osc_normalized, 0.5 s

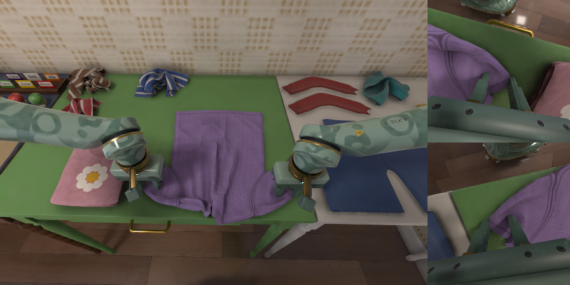R 382 -197 817, 0 0 -100, 0 100 0, 36. L 402 178 817, 1 0 -100, 0 100 0, 35. Base. Head 0 52. Camera 159 0 1323, 61 0 -79, 0 -100 0

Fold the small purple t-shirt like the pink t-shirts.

[-0.004, 0.000, -0.020, 0.000, 0.000, 0.000, 0.42, 0.003, 0.000, -0.016, 0.000, 0.000, 0.000, 0.39, 0.000, 0.000, 0.000, 0.000, 0.000]
